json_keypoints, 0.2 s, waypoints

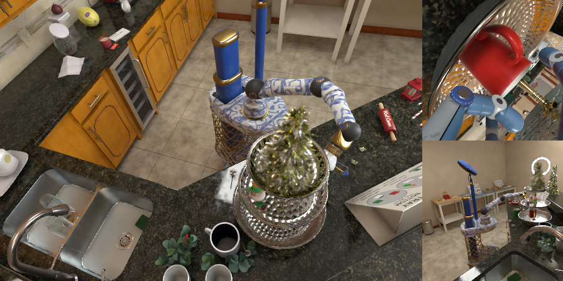R 600 -266 122, -1 -81 -59, 0 -59 81, 89, tips 0 22 101, 59 33 149, -59 33 149. Base. Camera 800 -768 1110, -51 30 -81, 63 76 -12
{"arm": {"points": [601.3, -168.9, 192.2, 600.1, -234.1, 77.7, 600.0, -298.1, 166.1], "thumb": [0.0, 22.4, 101.3], "index": [58.8, 33.0, 148.6], "middle": [-59.5, 32.6, 148.6]}, "base": [0.0, 0.0, 0.000]}

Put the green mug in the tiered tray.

{"arm": {"points": [602.0, -130.3, 209.0, 600.4, -195.3, 94.0, 600.4, -259.8, 183.3], "thumb": [0.0, 22.5, 101.0], "index": [59.2, 33.6, 147.3], "middle": [-59.9, 34.1, 147.2]}}
